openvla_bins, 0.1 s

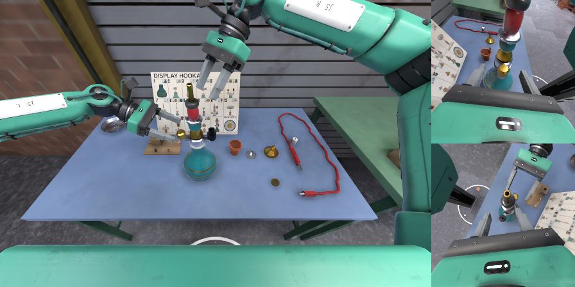R -22 -142 377, -46 79 41, -57 -61 54, 56. L -137 -48 474, 89 35 30, -6 75 -66, 78. Base. Head 0 48. Camera 543, 0 -67 -75

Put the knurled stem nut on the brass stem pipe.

142 139 134 133 119 111 130 131 129 129 128 128 128 180 128 128 128 128 128
